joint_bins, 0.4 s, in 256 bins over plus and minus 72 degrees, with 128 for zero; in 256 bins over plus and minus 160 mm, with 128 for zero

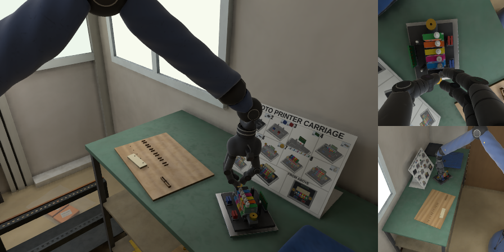R joints 20 130 -103 84 -13 45 9, -68 -1071 109, 2 3 -100, 45 89 4, 1, tips 0 -13 176, 15 13 178, -15 8 176. Torso joints 627. Base. Camera -691 -567 736, 79 -39 -47, -45 -89 -1

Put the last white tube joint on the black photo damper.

127 123 127 121 127 138 127 0 128 128 128 128 128 128 128 128 128 128 128 128 128
